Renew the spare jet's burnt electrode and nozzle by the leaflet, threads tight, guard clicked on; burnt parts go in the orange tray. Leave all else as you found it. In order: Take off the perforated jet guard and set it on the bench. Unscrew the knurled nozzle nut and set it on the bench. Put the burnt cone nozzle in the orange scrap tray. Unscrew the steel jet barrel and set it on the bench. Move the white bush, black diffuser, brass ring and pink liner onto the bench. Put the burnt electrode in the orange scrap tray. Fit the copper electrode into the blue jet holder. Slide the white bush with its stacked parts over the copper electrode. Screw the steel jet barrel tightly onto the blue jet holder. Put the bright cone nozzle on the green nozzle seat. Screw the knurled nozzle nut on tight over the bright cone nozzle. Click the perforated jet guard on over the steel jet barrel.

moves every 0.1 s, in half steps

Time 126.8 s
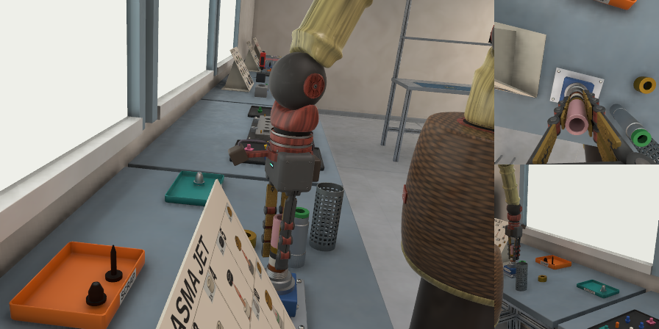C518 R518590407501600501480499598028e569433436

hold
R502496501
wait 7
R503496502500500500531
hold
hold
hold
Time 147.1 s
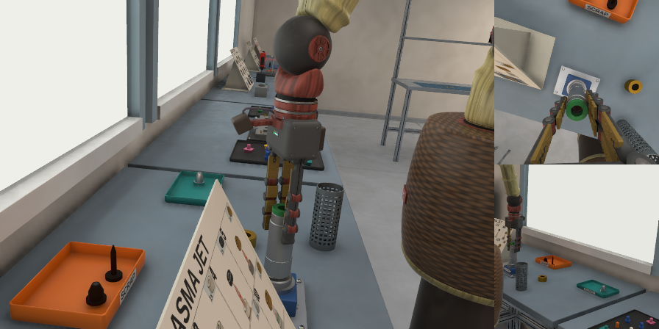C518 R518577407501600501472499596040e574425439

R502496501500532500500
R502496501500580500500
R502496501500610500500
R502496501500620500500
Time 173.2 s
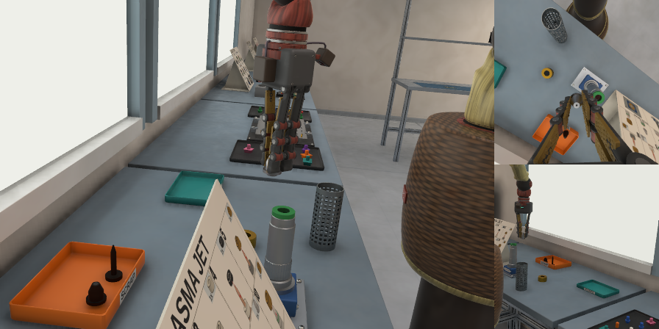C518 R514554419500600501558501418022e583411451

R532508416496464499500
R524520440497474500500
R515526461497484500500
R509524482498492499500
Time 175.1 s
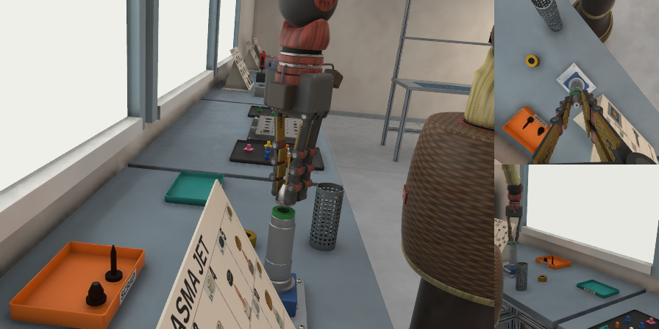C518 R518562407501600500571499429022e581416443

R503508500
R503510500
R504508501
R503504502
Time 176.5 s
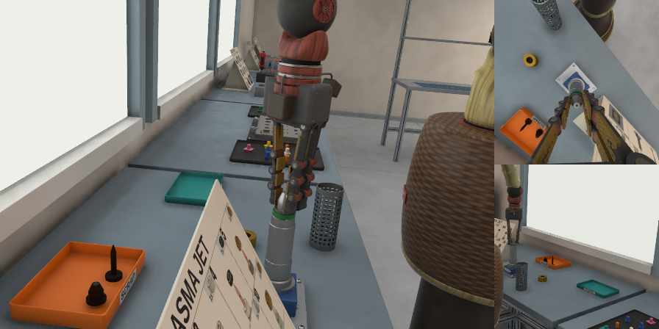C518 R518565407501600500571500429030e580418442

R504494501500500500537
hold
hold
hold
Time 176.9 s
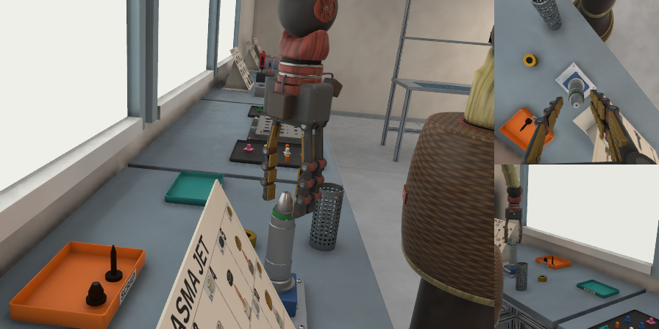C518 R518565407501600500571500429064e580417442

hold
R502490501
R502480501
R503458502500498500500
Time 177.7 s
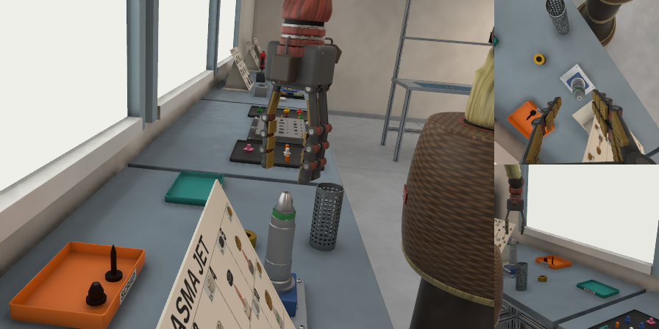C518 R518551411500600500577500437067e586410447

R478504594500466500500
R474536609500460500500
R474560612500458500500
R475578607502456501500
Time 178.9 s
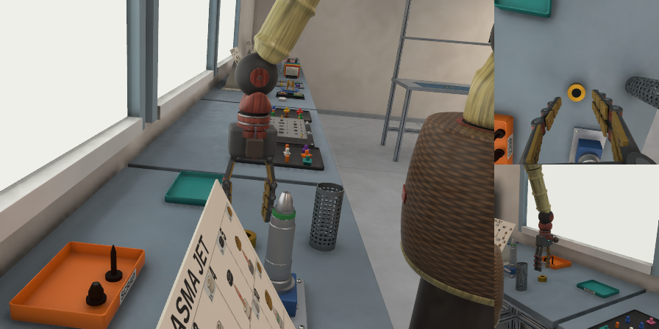C518 R505596457502600499599498513067e558436464

R503530502502494501500
R503514502
R502504501
hold
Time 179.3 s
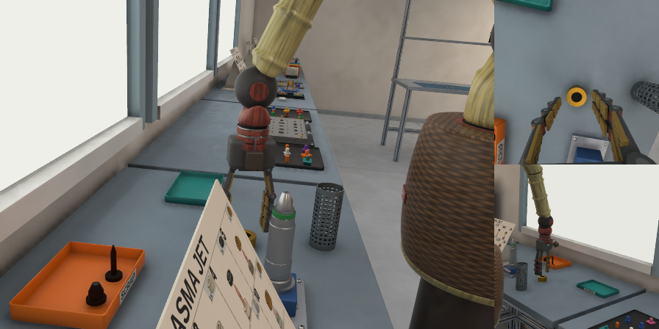C518 R505601457501600500599499516067e556440464

hold
hold
R504508501499500502494
R504518501
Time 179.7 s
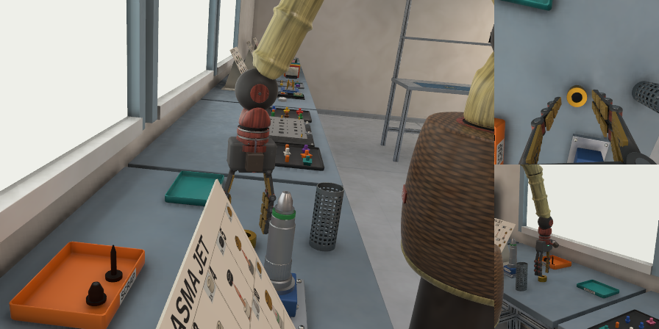C518 R506602457501600500599499516067e555440464

R503532502500500500500
R500536503
R502530501
R502514501
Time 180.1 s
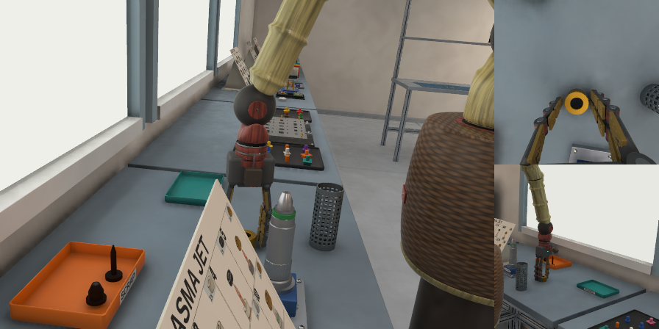C518 R505610457501600500599499516061e552446464

R502504501
hold
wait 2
R502496501500500500460
R503498500500500500460
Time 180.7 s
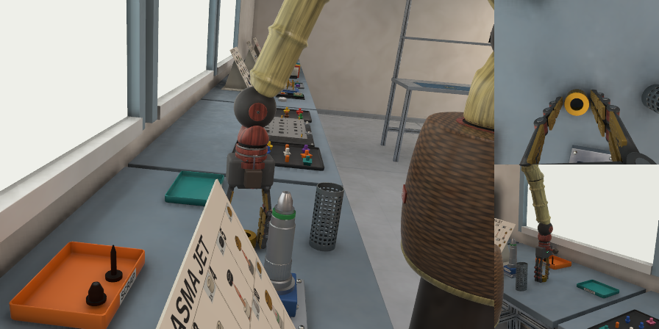C518 R505610457501600500599499516061e552447464

R503498500500500500460
hold
hold
R503496502500500500460
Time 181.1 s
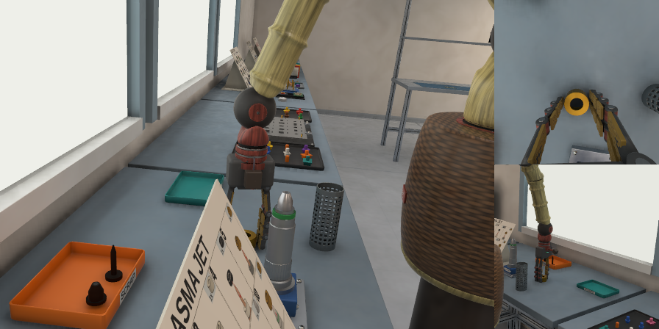C518 R505610457501600500599499516053e552447463

R503496502500500500460
R502496501499500502490
R502496501499500502490
R502496501500500500490
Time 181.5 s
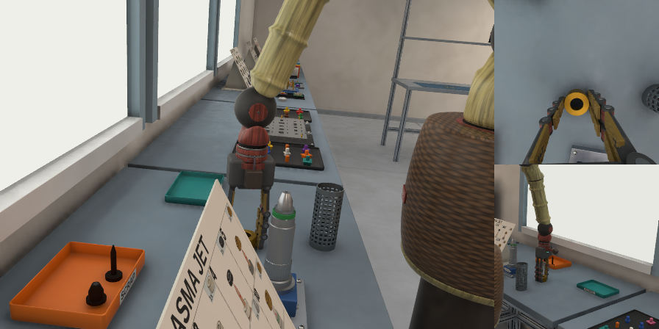C518 R505610457501600500599499516048e552447464

R502490501
R502480501
R502460501
R504438501500498500500
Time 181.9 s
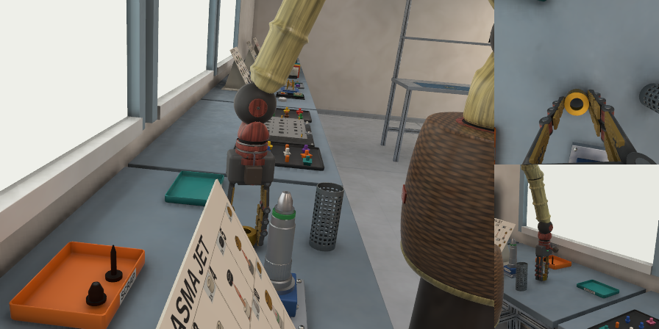C518 R505607457501600500599499516048e553444464

R504412495500490500500
R505392486500478500500
R509380472500462500500
R514380455501444498500
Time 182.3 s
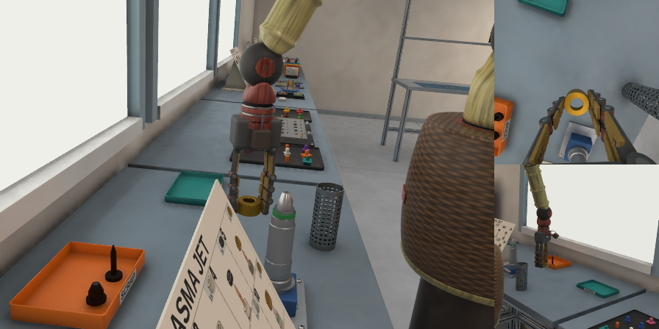C518 R506587454500600500595500531048e564429463

R518384441500430497500
R521392428500420497500
R522400416498412499500
R525410408500408497500
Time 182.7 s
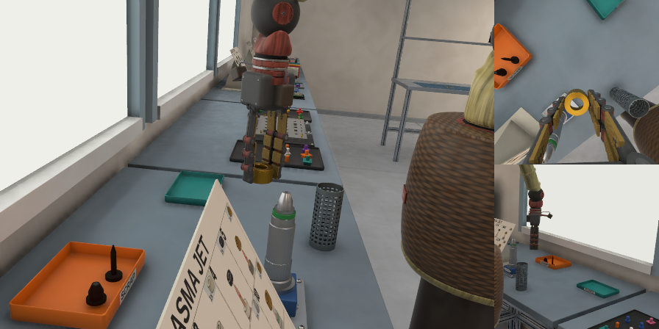C518 R510564439500600501564499577048e577415458

R527422402498408499500
R528434398498410499500
R529452401498418499500
R524472410498428499500
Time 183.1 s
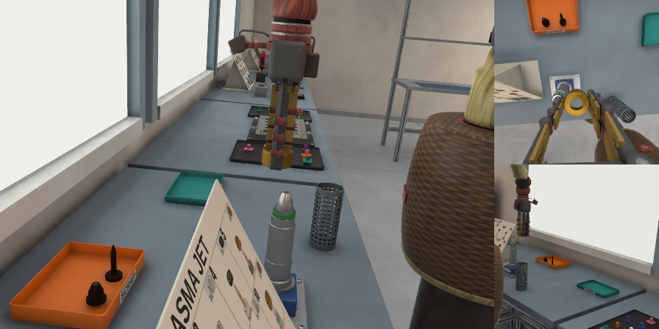C518 R515551418500600501505499600048e585410451

R519498429498442499500
R514518453498458499500
R510526475498474499500
R506520489
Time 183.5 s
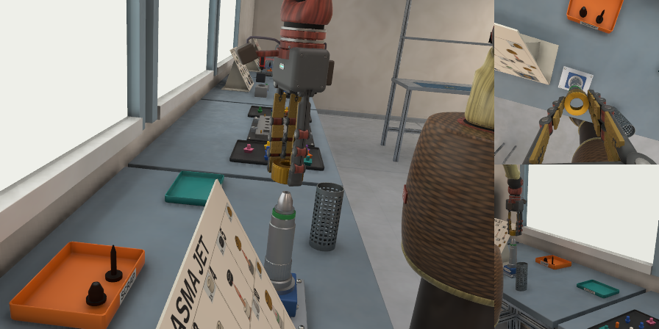C518 R518554407501600501473499596048e585412445

R504508498
R503500502
R503498502
hold
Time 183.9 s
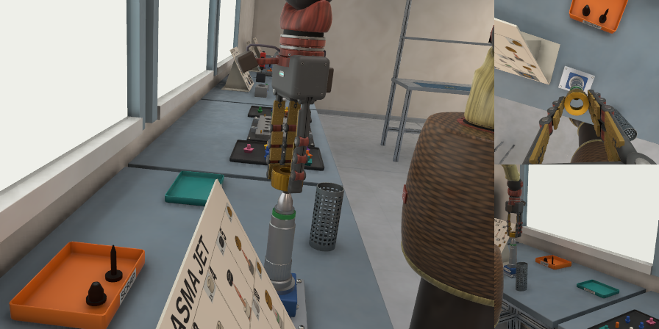C518 R518556407501600501472500596048e584413444

hold
hold
hold
R503500502
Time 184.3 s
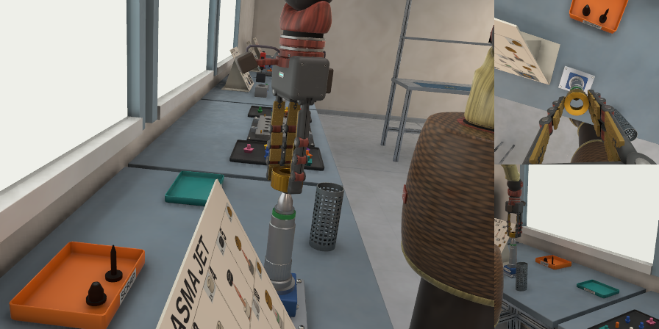C518 R518556407501600501472499596048e584413444

R505504504
R503514502
R503524502
R503534502
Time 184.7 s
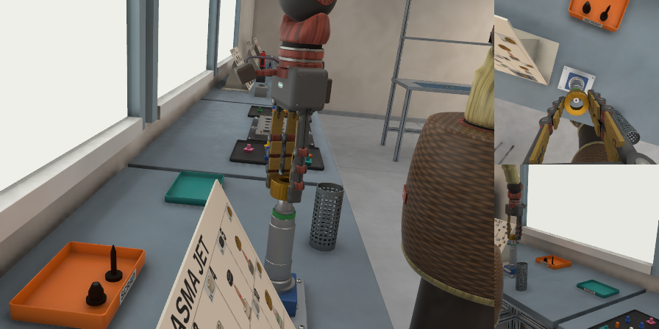C518 R518561407501600501472499596048e582415443

R503538502
R502532501
R503524502
R502514501
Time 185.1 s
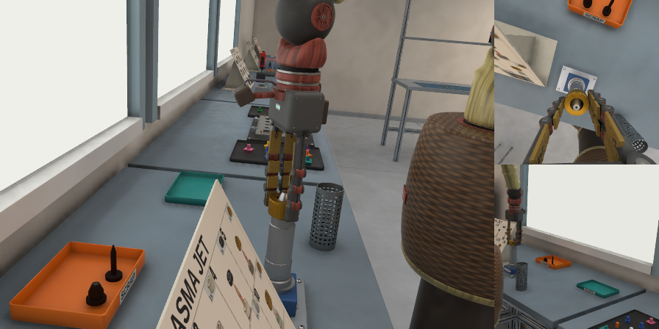C518 R518568407501600501472499596048e579419441

R504506501
R504500501
R503498502
hold
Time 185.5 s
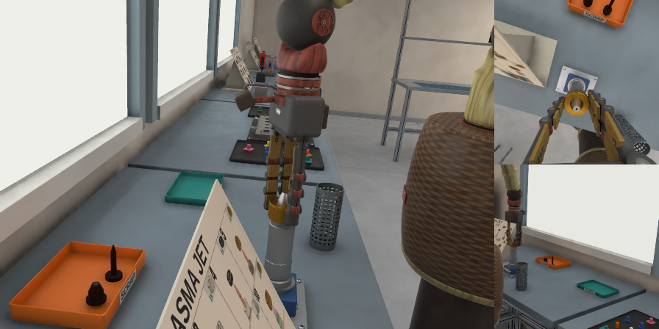C518 R518569407501600501472499596048e578420441

hold
R503496502500548500500
R503496502500598500500
R503496502500620500500
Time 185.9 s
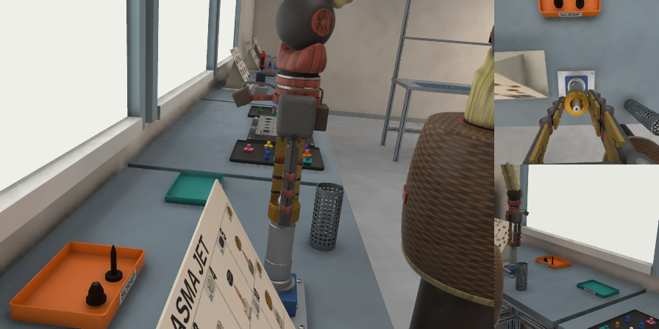C518 R518569407501600501517499598048e578420441

R503496502500622500500
R503496502500622500500
R503496502500622500500
R503496502500622500500
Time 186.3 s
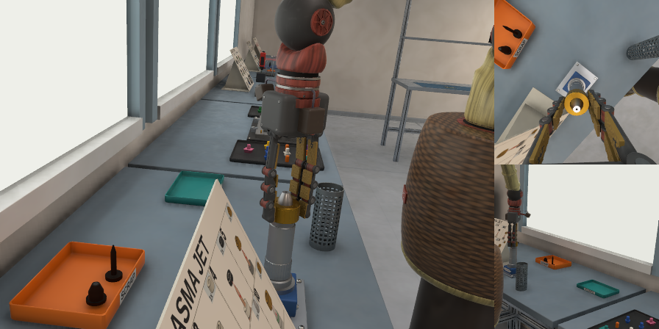C518 R518569407501600500588499548048e578420441

R503496502502622501500
R503496502502622501500
R503496502500622500500
R503496502500622500500
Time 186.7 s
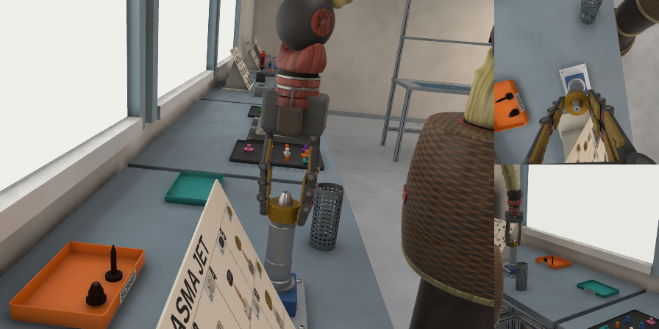C518 R518569407501600500592499461048e578420441

R503496502500622500500
R503496502500622500500
R503496502500622500500
R503496502500622500500
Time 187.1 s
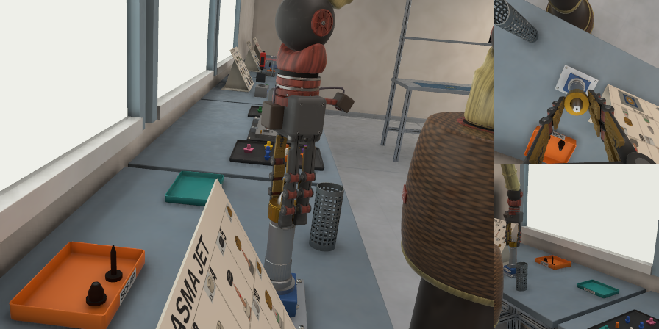C518 R518569407501600500527500404048e578420441

R503496502500622500500
R504496501500622500500
R504496501500622500500
R504496501500622500500
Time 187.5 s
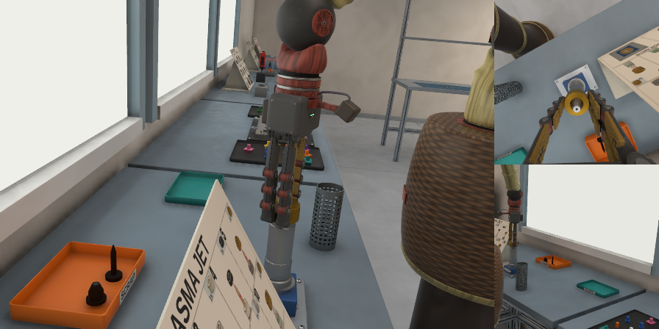C518 R518569407500600500442500419048e578420441

R504496501500622500500
R504496501500622500500
R504496501501622498500
R504496501501622498500
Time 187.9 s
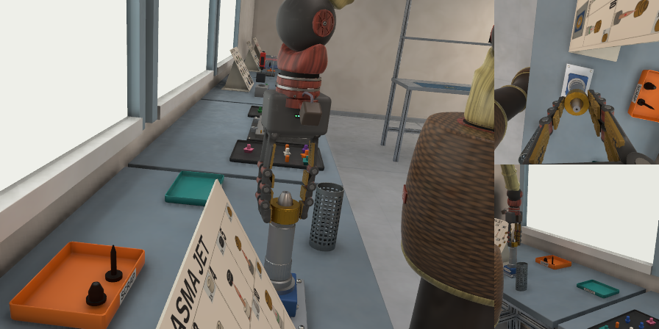C518 R518569407500600500401500483048e578420441

R503496502500622500500
R503496502500622500500
R502496501500614500500
R502496501500574500500
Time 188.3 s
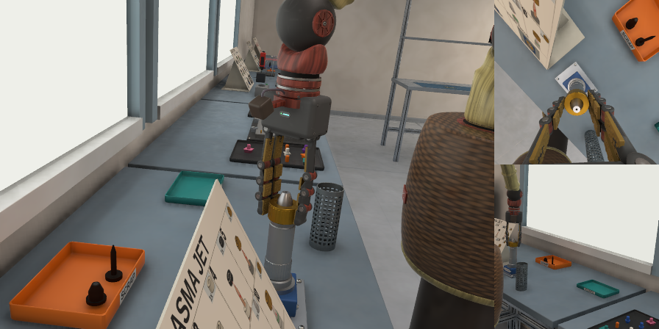C518 R518569407500600501429500570048e578420441

hold
R502496501500504500500
hold
R503496502500500500510
R503496502500500500509
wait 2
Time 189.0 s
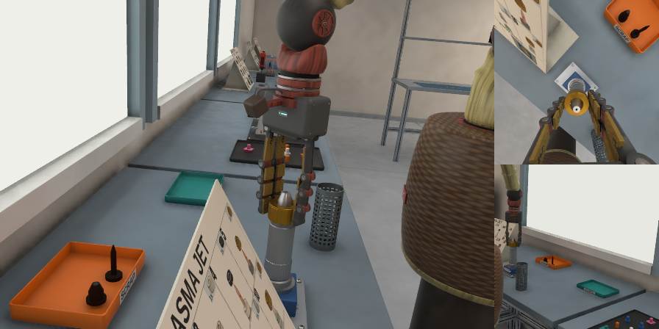C518 R518569407500600501433500574049e578420441

hold
hold
R503498500500492500500
R503498500500450500500
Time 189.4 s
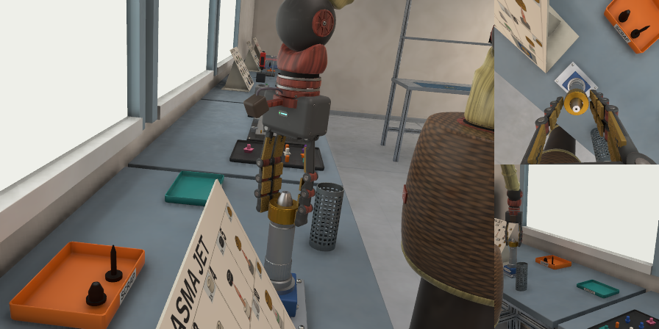C518 R518569407501600501431500573058e578420441

R502496501500406500500
R502496501500382500500
R503496502500378500500
R503496502500378500500
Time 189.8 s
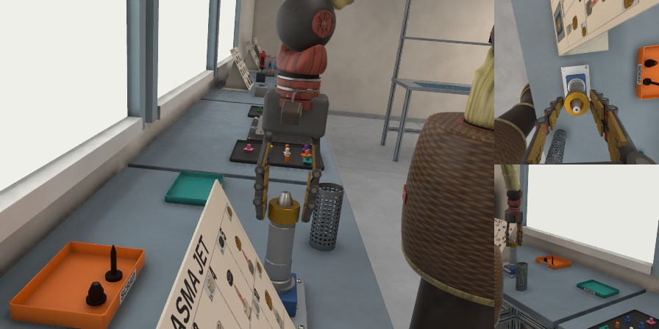C518 R518569407500600501400500503058e578420441

R503496502500378500500
R502496501500378500500
R502496501498378499500
R502496501498378499500
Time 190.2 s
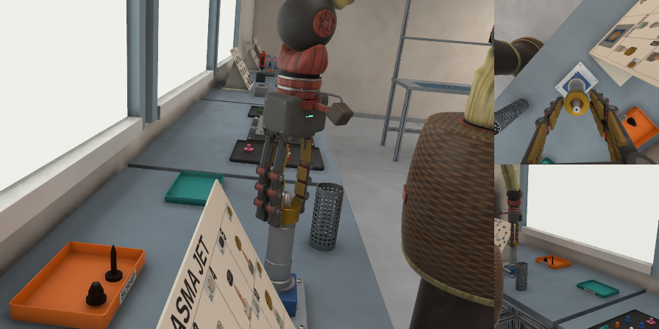C518 R518569407500600500435501424058e578420441

R503496502500378500500
R503496502500378500500
R504496501500378500500
R502496501500378500500
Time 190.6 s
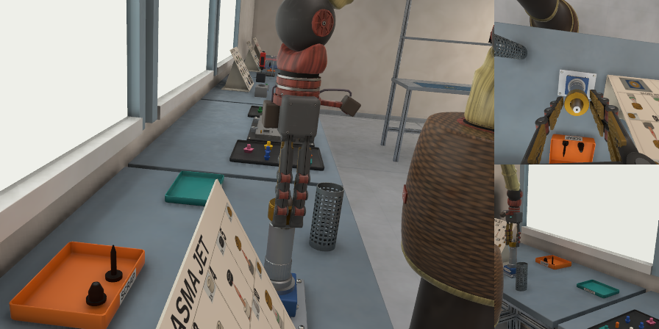C518 R518569407501600500519500402057e578420441

R502496501500378500500
R502496501500378500500
R503496502500378500500
R503496502500378500500
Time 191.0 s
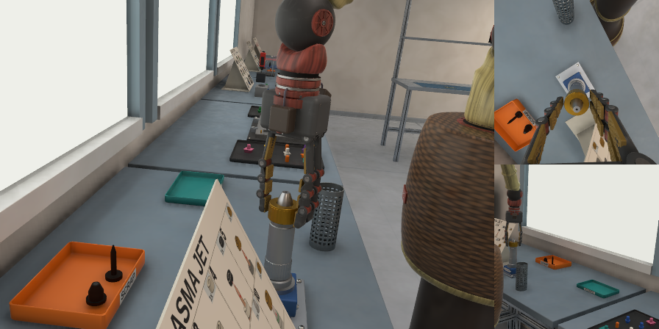C518 R518569407501600501589500454057e578420441

R503496502500378500500
R502496501498378499500
R503496500498380499500
R502496501499380502500
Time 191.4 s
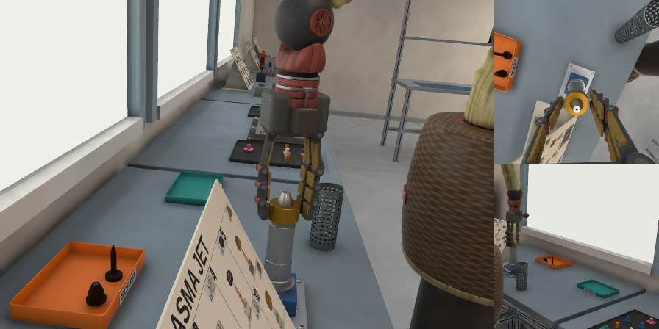C518 R518569407501600500592499540057e578420441

R503496502499378502500
R503496502500378500500
R504496501500378500500
R503496500500378500500
